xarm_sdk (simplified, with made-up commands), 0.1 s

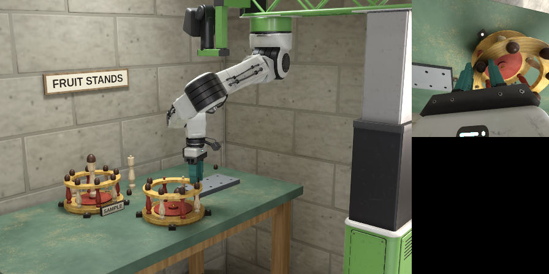R 528 171 125, 0 0 -100, -34 94 0, 35. Base. Camera -600 1311 625, 67 -71 -21, -73 -68 -1
arm.set_servo_cartesian([528.0, 170.6, 125.1, 179.8, -0.1, -160.3])
arm.set_gripper_position(318)
base.move(0.0, 0.0, 0.0)

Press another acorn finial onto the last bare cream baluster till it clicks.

arm.set_servo_cartesian([528.1, 170.8, 126.4, 179.9, 0.0, -160.2])
